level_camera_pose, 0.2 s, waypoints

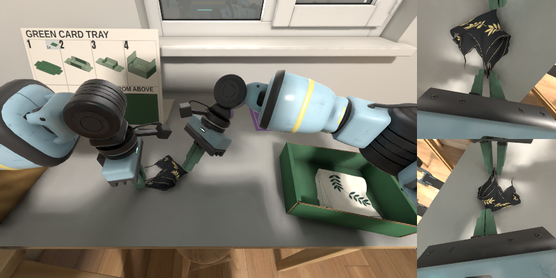R -52 342 237, -50 77 -39, -61 0 79, 0. L -169 350 200, 0 100 -1, 18 -1 -98, 14. Base. Head 0 46. Camera 1153, 0 72 70, 100 0 0
R487585309450577461439500579000 L458587300500600499518499402014 B500500500 E500500

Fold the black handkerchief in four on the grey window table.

R487584309447578468449501586015 L458586301500600499518499402018
